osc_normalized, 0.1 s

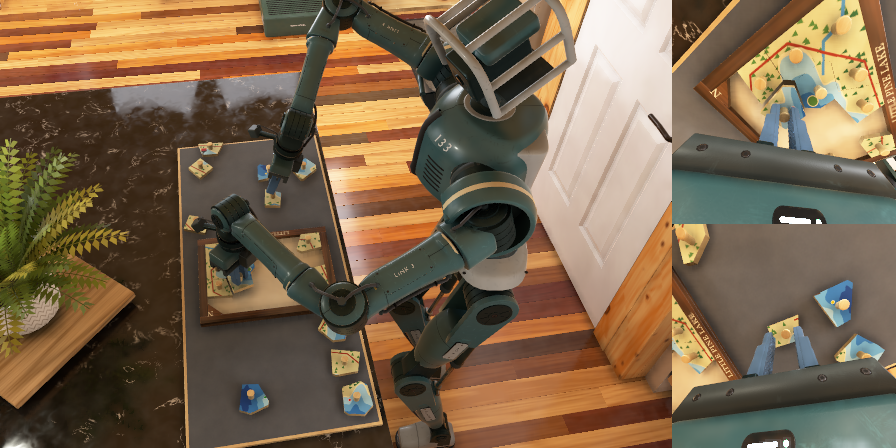R 481 -111 67, 31 -4 -95, -11 -99 0, 27. L 540 163 56, 0 0 -100, -62 -79 0, 13. Base. Camera 363 1033 1236, -2 -66 -75, -100 1 2

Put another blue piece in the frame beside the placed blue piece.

[-0.003, -0.002, -0.043, 0.000, 0.000, 0.000, 0.50, -0.001, 0.000, -0.025, 0.000, 0.000, 0.000, 0.99, 0.000, 0.000, 0.000]
